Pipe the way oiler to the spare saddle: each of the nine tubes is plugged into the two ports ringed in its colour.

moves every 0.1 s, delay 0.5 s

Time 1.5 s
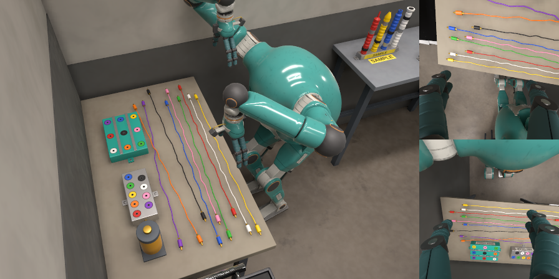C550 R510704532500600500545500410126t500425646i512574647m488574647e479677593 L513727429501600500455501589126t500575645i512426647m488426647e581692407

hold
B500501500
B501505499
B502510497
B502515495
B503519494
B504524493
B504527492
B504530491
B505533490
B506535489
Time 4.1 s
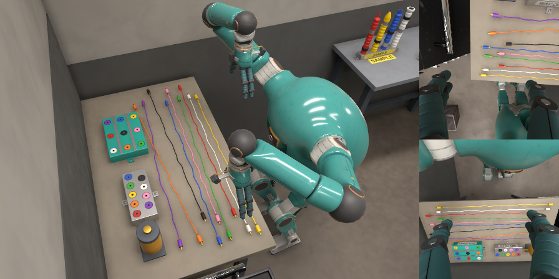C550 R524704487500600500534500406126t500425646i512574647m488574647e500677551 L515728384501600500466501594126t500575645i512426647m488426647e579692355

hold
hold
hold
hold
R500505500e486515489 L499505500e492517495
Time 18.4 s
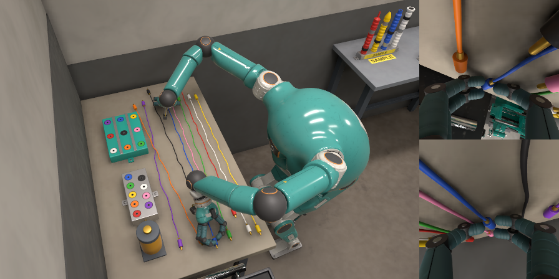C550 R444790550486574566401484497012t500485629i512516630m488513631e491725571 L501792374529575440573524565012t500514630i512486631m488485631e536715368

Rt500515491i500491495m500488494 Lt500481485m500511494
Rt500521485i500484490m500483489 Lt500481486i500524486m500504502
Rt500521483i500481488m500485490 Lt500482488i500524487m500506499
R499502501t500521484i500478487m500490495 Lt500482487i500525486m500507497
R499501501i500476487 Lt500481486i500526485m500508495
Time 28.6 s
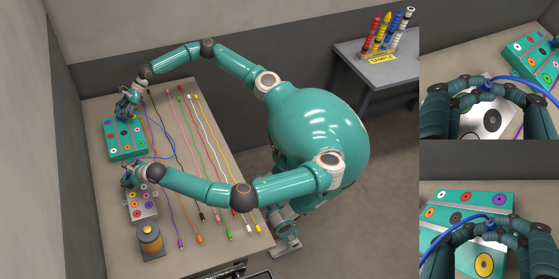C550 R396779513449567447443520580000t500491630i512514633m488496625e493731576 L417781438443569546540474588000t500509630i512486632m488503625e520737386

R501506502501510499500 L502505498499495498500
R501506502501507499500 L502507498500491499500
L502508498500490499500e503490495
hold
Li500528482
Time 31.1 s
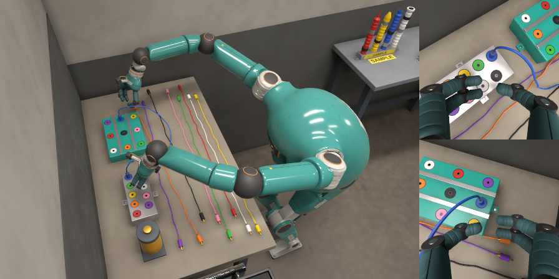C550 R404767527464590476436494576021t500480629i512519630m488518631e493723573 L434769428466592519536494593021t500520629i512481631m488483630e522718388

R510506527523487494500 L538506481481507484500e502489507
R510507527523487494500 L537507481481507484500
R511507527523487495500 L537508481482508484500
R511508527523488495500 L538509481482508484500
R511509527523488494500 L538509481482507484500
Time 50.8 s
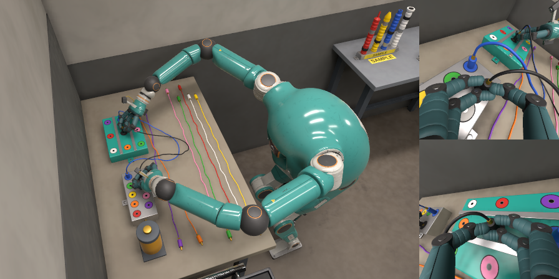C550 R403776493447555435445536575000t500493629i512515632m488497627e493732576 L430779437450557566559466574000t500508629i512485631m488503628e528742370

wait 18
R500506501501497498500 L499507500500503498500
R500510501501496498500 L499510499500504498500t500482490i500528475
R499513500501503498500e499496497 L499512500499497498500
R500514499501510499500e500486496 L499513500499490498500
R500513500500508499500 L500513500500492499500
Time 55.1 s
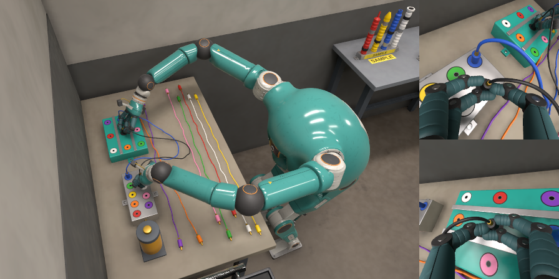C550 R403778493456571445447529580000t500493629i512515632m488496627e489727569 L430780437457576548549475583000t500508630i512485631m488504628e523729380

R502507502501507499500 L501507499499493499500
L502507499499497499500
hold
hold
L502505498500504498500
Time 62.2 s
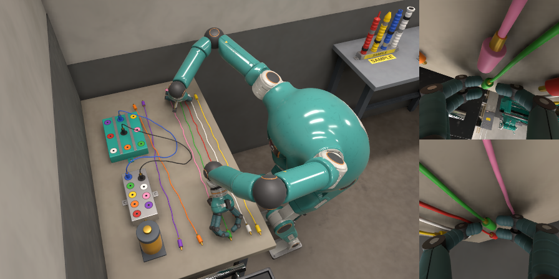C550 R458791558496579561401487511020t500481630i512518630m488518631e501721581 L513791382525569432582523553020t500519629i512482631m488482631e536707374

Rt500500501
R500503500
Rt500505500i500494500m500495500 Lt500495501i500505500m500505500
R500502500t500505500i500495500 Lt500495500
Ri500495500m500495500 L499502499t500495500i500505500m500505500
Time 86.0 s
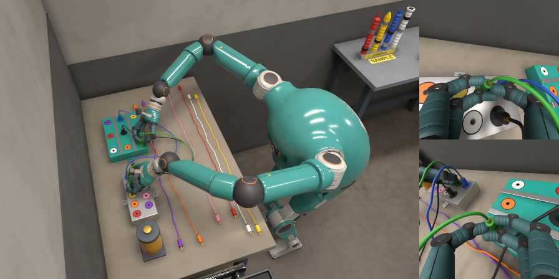C550 R424777478465562430424525560000t500491630i512514632m488496625e493725573 L419779428428569508483472594000t500509628i512487632m488507627e522724385

R500519508503486497500 L501508499498494494500
R500515506504496497500 L501502499498496493500
R501510504506506497500 L502498499498503493500
R501504504508503497500 L502500499499502495500
R501499505507497497500 L501504499500496498500
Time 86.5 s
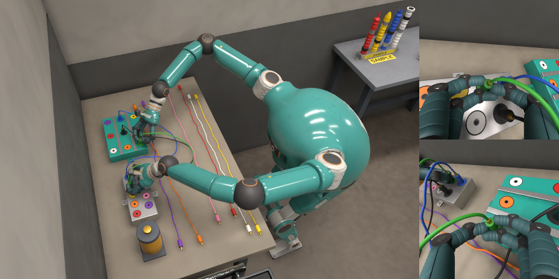C550 R424777478465567435426523563000t500491630i512514632m488496625e492723571 L419781428430570517495472596000t500509628i512487632m488507627e523726382

R500501504504499498500 L501506499500491499500
R500505503502504499500t500524479i500472482m500492494 L501507499500490499500
R501507503501508500500 L502507499500493499500
R501508503501510499500 L502507499
R501508503501507498500
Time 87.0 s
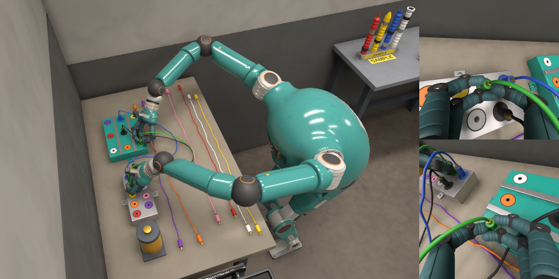C550 R424778478472572437422521559000t500491630i512514633m488496625e491723570 L419780428437577513491476597000t500509629i512486632m488507627e522725386

L502507499500499498500
hold
R500508503502501499500
hold
hold
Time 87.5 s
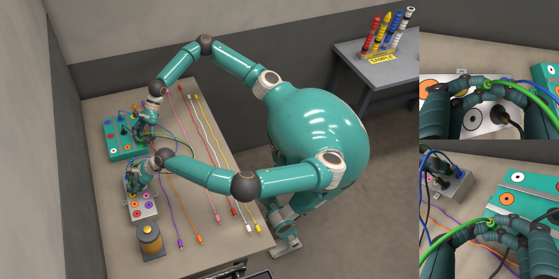C550 R424778478468574441426520564000t500492630i512514633m488496625e491722569 L419780428435576506480475595000t500509629i512486632m488507627e521723388

R500506503t500523480i500474484 L501505499i500524485
R500503502t500516486i500479487m500499498 L501503499t500486488i500519488m500502495
R499500501t500501496i500492494m500512503 L501501499t500499497i500506495m500487501
R498497501t500491499i500502497m500520505 L501498498t500509501i500497498m500478503
R498493501t500489500i500504497m500519505 L501494498t500511502i500495499m500482503
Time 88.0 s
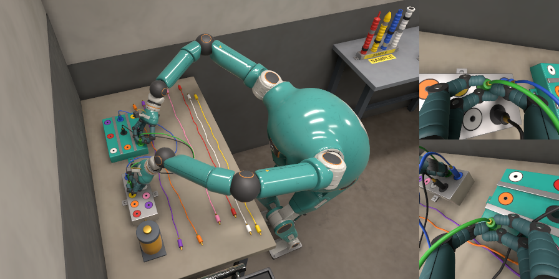C550 R424778478467574442428520566000t500492630i512514633m488496625e491721569 L419780428435576506480475595000t500509629i512486632m488507627e521723388

R499488501t500490500i500505498m500513503 L501489498t500510502i500495499m500485503
R501482504 L504480498t500505501m500490502
R503475507t500499500i500501500 L510470499t500502500i500499500m500495501
R507467511502500500500e510487507 L517461498497503497500
R509463515505498499500t500502501 L523459496494506493500e512473497
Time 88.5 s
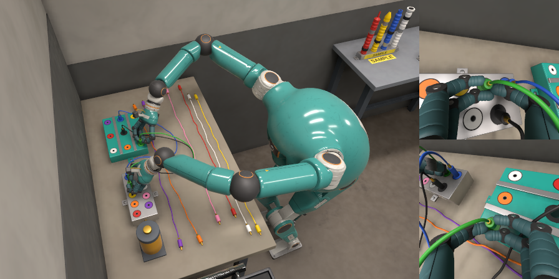C550 R424778479468575443428520567004t500488629i512514632m488505627e491721569 L419780428436577506479476595004t500512628i512486631m488497628e521723388

R513467522511496499500 L534468494492508488500t500499500
R518477528516494499500 L543482491490510485500
R522489532519493498500 L547495488488512484500t500498500
R524498535520492498500 L549502487488512484500
R525503536519492498500 L549506487488512483500
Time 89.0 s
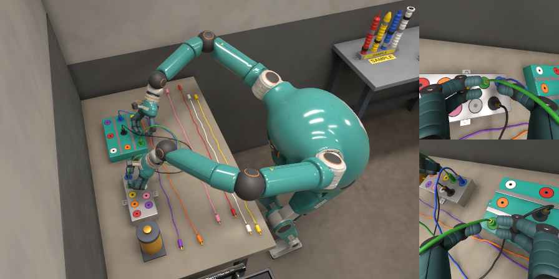C550 R425767482468576444428519567021t500480629i512518630m488518630e494717571 L423767427438578505480478595022t500521630i512481630m488482631e524716386

R525505536519493498500 L549507487488512483500
R524506536519493498500 L549507488488511484500
R524507535519492498500 L549508487488511484500e511490493
R525508535519493498500e507506510 L549509487488512483500e510491495
R525509534519493498500e506508510 L549509488488512483500
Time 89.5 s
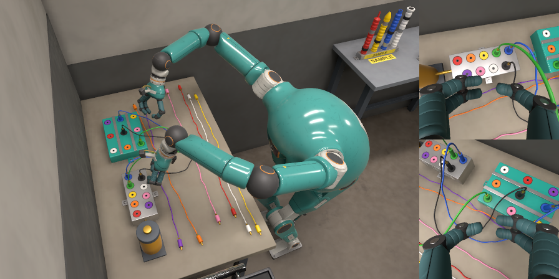C550 R436756497475590464421502561020t500481630i512518630m488518630e499713575 L446759421459591499496499600021t500519630i512481631m488482631e532706380

R524510535519493498500 L549511488488511483500
R524510534519493498500 L549511488488511484500
R525512534519493498500 L549513488488512484500
R525513534519492498500 L548513488488512484500
R525514534519492498500 L548514488488511483500e502498500
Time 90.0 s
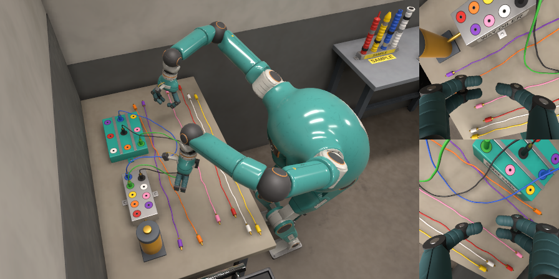C550 R449760518480598494413485548020t500481630i512518630m488518630e504714582 L474762414486598484521519596020t500519630i512481631m488482631e539701375

R524515534519493498500 L548514488488511483500
R524515533519493498500 L548514489488511484500
R524515533519493498500 L547515489488511484500
R522517530518493499500 L545517489489511485500e493504505
R519519525515494499500 L541519491490510486500e490506507
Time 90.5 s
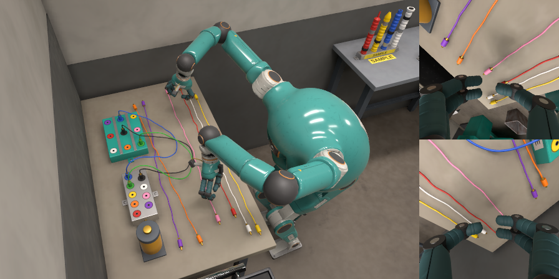C550 R463766537481595526407474528020t500481630i512518630m488518630e510718588 L501768407508593463548529583020t500519630i512481631m488482631e542700372

R513519517511496499500 L529521493492507489500e486511508
R507518510507498499500 L517521496495504492500e486512508
R502512504504499499500 L507513498498502496500e492507504
hold
hold
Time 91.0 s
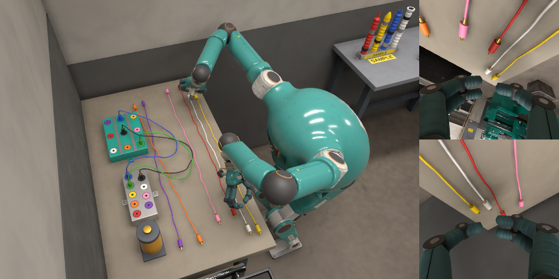C550 R475774556478581554405471505020t500481630i512518630m488518630e516723594 L527775400523577440572528563020t500519630i512481631m488482631e541700373

hold
hold
hold
L499501501
hold
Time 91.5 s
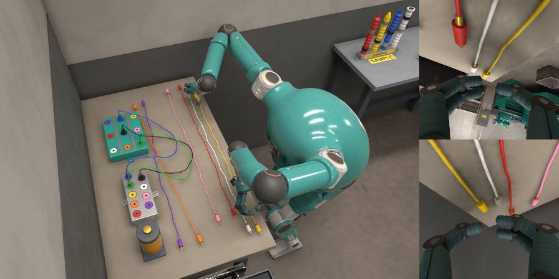C550 R479781561477574563404472497020t500481630i512518630m488518630e517724594 L536783398527568432580523555020t500519630i512481631m488482631e536704376

hold
hold
R501510500
R501519500
R500520500
R500516500
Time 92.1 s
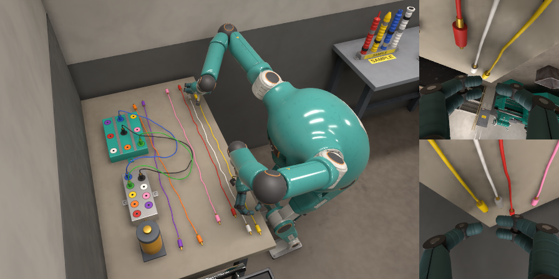C550 R479781561477574563404472498020t500481630i512518630m488518630e517724594 L535783398527569432580523555020t500519630i512481631m488482631e536704376

R500512500
R500507500
R500503500
Rt500499500
hold
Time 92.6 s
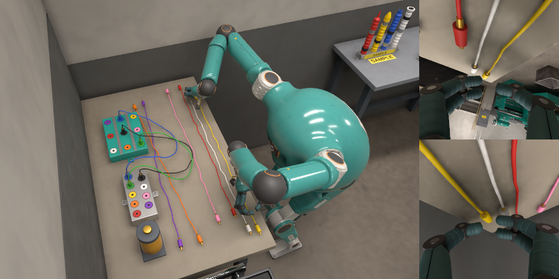C550 R479788561477574563404472498020t500481630i512518630m488518630e515725594 L535783398527569432580523555020t500519630i512481631m488482631e536704376

hold
R500502500t500498500
Rt500499500
Rt500504500i500496500m500495500
R500501501t500504501i500496501
Rt500504501i500496501
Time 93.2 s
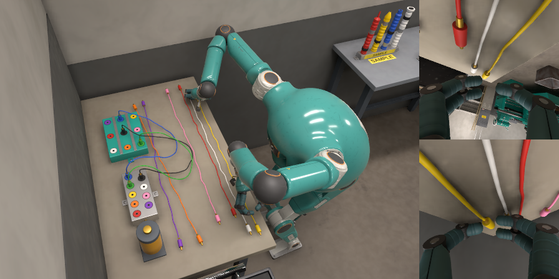C550 R479791561477574563404472497019t500482629i512518630m488518630e514725593 L536783398527569432580523555020t500519630i512481631m488482631e536704376

Rt500503500i500495500m500495500
Rt500503500i500495500m500495500
R500502500t500503500i500495500m500495500
Rt500498500i500501500m500495500
Rm500495500
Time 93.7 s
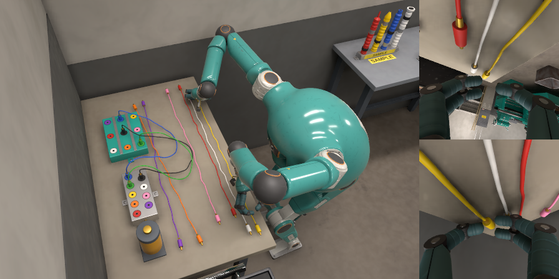C550 R479791561477574563404472497014t500484629i512516630m488515630e514725593 L536783398527569432580523555020t500519630i512481631m488482631e536704376

Rt500500499i500498499m500501500
Rt500510494i500490495m500495496
Rt500519488i500484491m500489492
Rt500523483i500479487m500484489
R499501501t500521484i500478486m500490495
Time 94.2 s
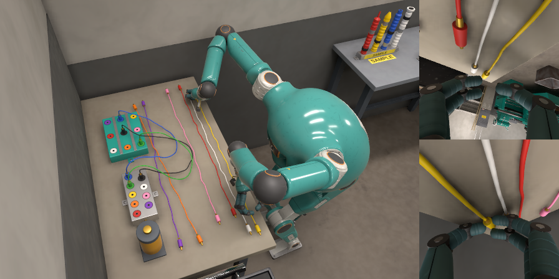C550 R479791561476574563404472498007t500487630i512513631m488508630e514725593 L536783398527569432580523555020t500519630i512481631m488482631e536704376

Rt500520485i500476485m500491495
Ri500475485m500491495
R500500501t500520484m500491494
R500499501
Rt500519485m500493495
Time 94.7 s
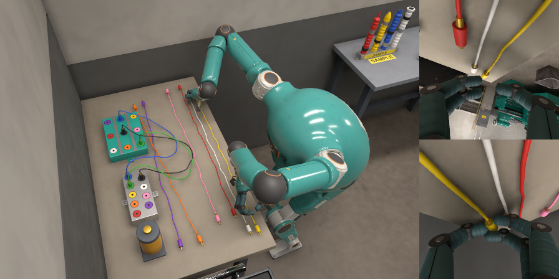C550 R479791561476574563404471498000t500490628i512514631m488499624e514725593 L536783398527569432580523555020t500519630i512481631m488482631e536704376

Rt500516488i500478487m500495496
R500500500t500513491i500480489m500498498
Rt500510494i500483491m500499500
Rt500509495i500484492m500501501
hold
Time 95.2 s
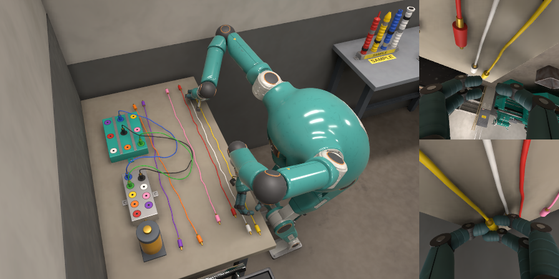C550 R479791561476574563404472498000t500491628i512514631m488497625e514725593 L536783398527569432580523555020t500519630i512481631m488482631e536704376

Rt500509494
R500496500
R499487501
R497483506
R493486513
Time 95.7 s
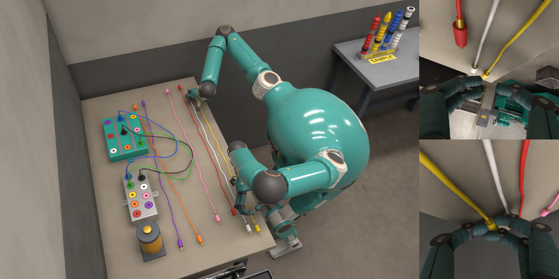C550 R479791562477574563404472498000t500491629i512514632m488498626e514725593 L535783398527569432580523555020t500519630i512481631m488482631e536704376

R489491518
R487495521
R488497521
R489498519e513507508
R493499513e508505504
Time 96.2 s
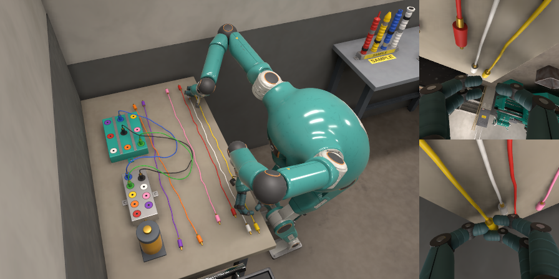C550 R478786563477574563404472498000t500490629i512514632m488498627e517725595 L536783398527569432580523555020t500519630i512481631m488482631e536704376

R496499505e503502502
hold
hold
hold
L498509505
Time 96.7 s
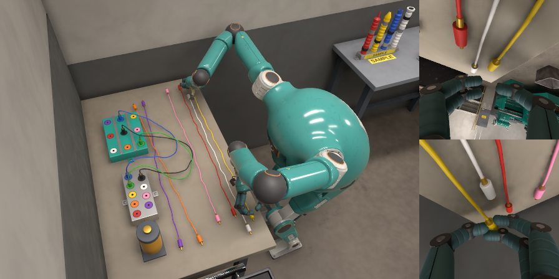C550 R472783574477575562404472498000t500490629i512514632m488498627e525727599 L536783398527569432580523555020t500519630i512481631m488482631e536704376

R500500500 L496517509
L496519507
Ri500483490m500499499 L498516504
L499512501
L500507500
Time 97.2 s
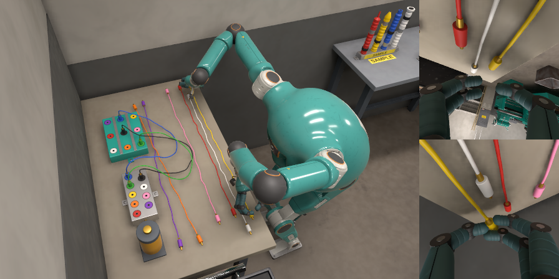C550 R472783574477574563404472498000t500490629i512514632m488498627e526727600 L535783398527569432580523555020t500519630i512481631m488482631e536704376

L500504500
R500500500
Lt500502501
Li500501500
hold
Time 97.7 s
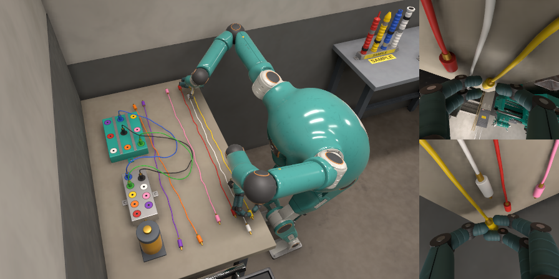C550 R472783574477574563404472498000t500490629i512513632m488498626e526727600 L534791401527568432580523555020t500518629i512481631m488482631e530710379

Lt500503501
hold
Lt500496501i500505500m500505500
L499502500
Lm500505500
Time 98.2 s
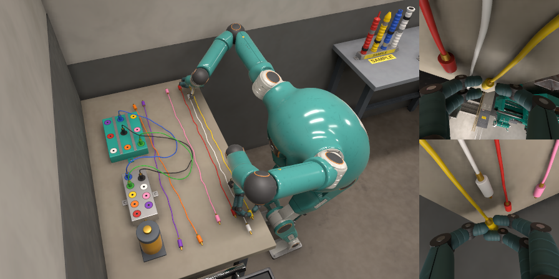C550 R472783574477574563404472498000t500490629i512513632m488498626e526727600 L534791401527569433580522555019t500518629i512482630m488482631e530710379

L500502500t500496500i500505500m500505500
Li500505500m500505500
L500503500t500497500m500502500
Rt500509495 Lt500502500i500505500m500499500
Li500505500m500499500
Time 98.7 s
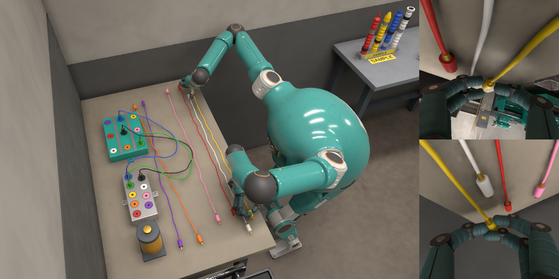C550 R472783574477574563404472498000t500490629i512513632m488498626e526727600 L534791401527569433580523555014t500515630i512484630m488486631e530710379

hold
Li500505500
Li500505500
hold
Lt500499500i500501500m500501500
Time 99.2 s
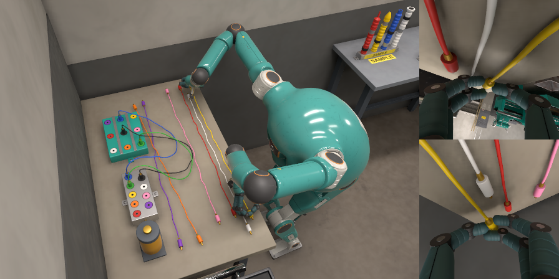C550 R472783574477574563404472498000t500490629i512513632m488498626e526727600 L534791401526569432580524555010t500514630i512485631m488489631e530710379

L501503501t500489494i500508496m500508496
L501502501t500481487i500515491m500515491
L501501500t500478483i500520488m500518488
L500500500i500522488m500512492
Lt500480484i500524487m500508496
Lt500480484i500525486
Lt500480484m500508496
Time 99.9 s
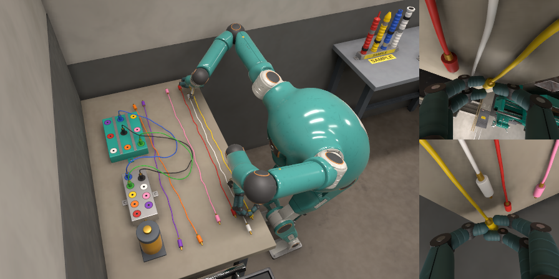C550 R472783574477574563404472498000t500490629i512513632m488498626e526727600 L534791401526569432580524555007t500512629i512486630m488490630e530710379

Lt500479483i500526485m500508495
hold
hold
hold
hold
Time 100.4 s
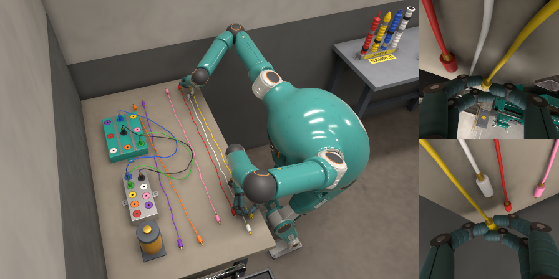C550 R472783574477574563404472498000t500490629i512513632m488498626e526727600 L534791402526569432580524555000t500509628i512484631m488502625e530710380

R499491499 L499491499
R498480498499501500500 L497481499501500501500
R493471494491504502500 L490472501506499504500t500480484i500526486m500508495e519480489
R487467489483507503500 L480468502511498508500t500483487i500523488m500506497e526479483
R480470484479509504500 L467471504514497510500t500486490i500520490m500503499e525485480
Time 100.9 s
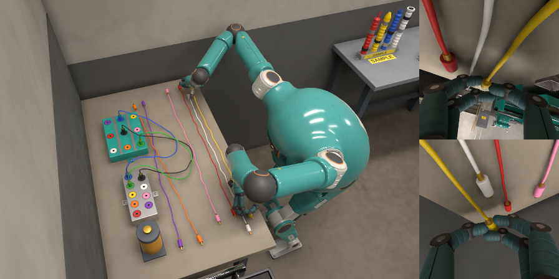C550 R472783574477574563404472498000t500490629i512513632m488498626e526727600 L534791402526569432580523555000t500508629i512483632m488502625e530710380

R473476478478510504500 L456479505516497512500t500489492i500517492m500501500e519494482
R469481475477510504500t500508496i500482489 L451485506517497512500t500490492m500501500e514499484
R469482475477510505500t500509495i500482488m500498499 L450486506518497512500t500488491m500501499e510502487
R470484475476510505500t500512493i500480487m500497498 L450487506518497513500t500486489i500519490m500503498e507504489
R470485474476510505500t500514491i500478485m500495496 L451488506517496513500t500484487i500521489m500505497
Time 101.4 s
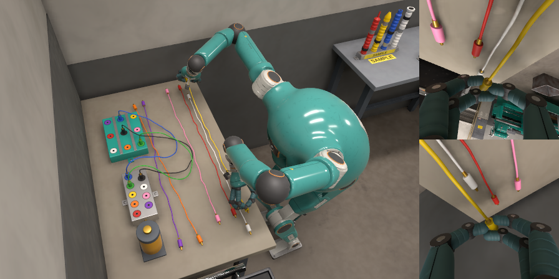C550 R468770571478584551405470510000t500490629i512513632m488498626e527727600 L528779402522578441577523559000t500508629i512485632m488502626e538703375

R469487474477510505500t500516489i500477483m500493495 L451489506517497513500t500482485i500523487m500506495
R469488474477510505500t500518487i500475482m500492494 L450490506518497513500t500480483i500525485m500508494
R469489473476510505500t500520485i500473480m500491493 L450491506518497513500t500479481i500526484m500509493
R469490473476510505500 L451492507518497513500e497510497
R469492473477510505500t500521485m500491492 L451492507517497513500t500478481i500527484m500510493
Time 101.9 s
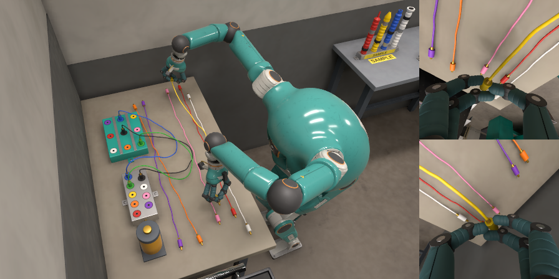C550 R452760556477596514412474540000t500490629i512513632m488498626e520723596 L501771406505596471568518571000t500508630i512485632m488502626e544702367

R469493473477510505500t500520485 L450493507517496513500
R469494473476510505500 L450495507518496514500
R469495473476510505500 L450496507518497514500
R469496472476510506500 L450496507518497513500
R470500472476509506500 L449497507518497513500e485521506
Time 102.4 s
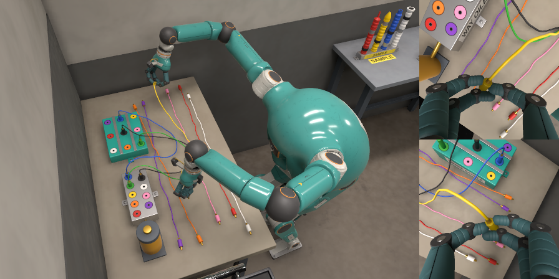C550 R434754540469592477424490565000t500491629i512513632m488496626e515721592 L473766411483598503560508580000t500507629i512485632m488503626e543708364

R474512476476509505500 L449499507518497513500e484524508
R481526481478509505500 L452501507518496513500e484528508
R491537490484507503500e501507503 L461514506516496512500e488532504
R498542498491504502500e501509504 L472527505514497511500e493535499
R501537500496502502500t500519487m500492494 L486532503509499507500
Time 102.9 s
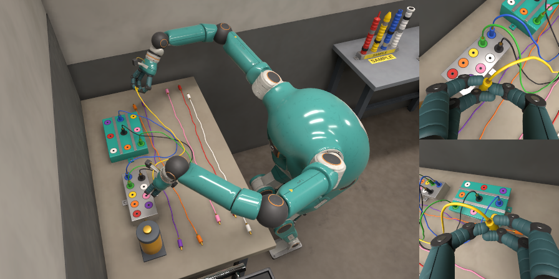C550 R417750525454572448438516576000t500491629i512514632m488496626e510720589 L445763415460586532554494584000t500507629i512485633m488503626e537718365

R502531501t500516490i500475483m500494496 L496528501
R501516500t500514492i500477484m500496497 L500516501t500481484i500525486m500507495
R501506500 Lt500484487i500522488m500505497
Lt500487490i500519491m500502499
Lt500490492i500517492m500501500
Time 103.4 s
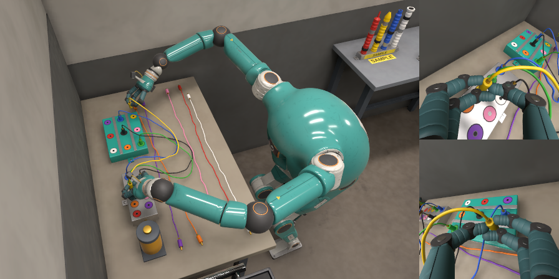C550 R410766518443552436446535576000t500491629i512514632m488496626e509724589 L424770418442563551552481583000t500507629i512485633m488503626e530733368

hold
hold
hold
hold
hold
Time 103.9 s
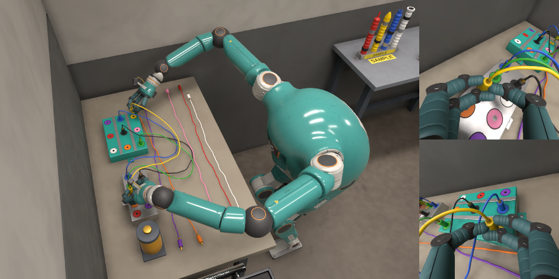C550 R410772518443551436446535576000t500491630i512513632m488497626e508726589 L424776418441562552552481583000t500507630i512485633m488503626e530739367

L500500500501500500500
R500503499497499502500 L500501500508500499500
R500506499495499504500 L500503500515500498500
R500507501497500503500 L500504500511500498500
R500505500 L500503500504500499500
R500505500 L501503500
R500506500 L501506500
R500507500 L500507500
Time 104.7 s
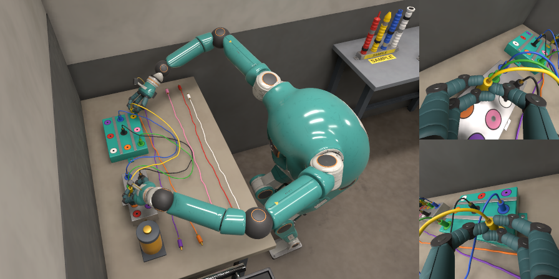C550 R410773518442548434444536575000t500491630i512513632m488497626e508726590 L424776418442558556552474581000t500508630i512485633m488502626e530740367

R500508500t500517487i500479489 L500508500
R500508500500500500500t500518486i500479488m500495495 L500508500t500488490i500518491m500501499
Rt500519484i500477486m500493494 Lt500485489i500520490m500503498
Rt500521482i500475485m500491493 L500506500500500499500t500483486i500521488m500505496
Rt500522482i500474484 Lt500481484i500523486m500506495
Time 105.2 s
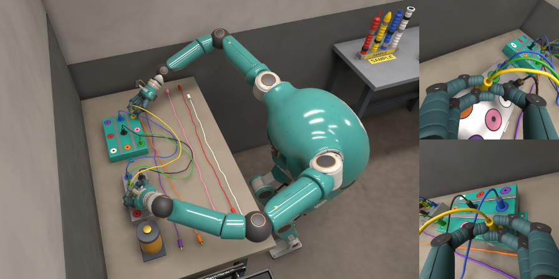C550 R410775518441546433444536574000t500491630i512513632m488496626e508727590 L424778419442555560552468579000t500508630i512485633m488503626e530745366

Lt500479481i500526484m500509493
R500500500m500491493 Lt500478480i500527483
R500497500
R499491500
R499487500t500520483i500474485m500492494
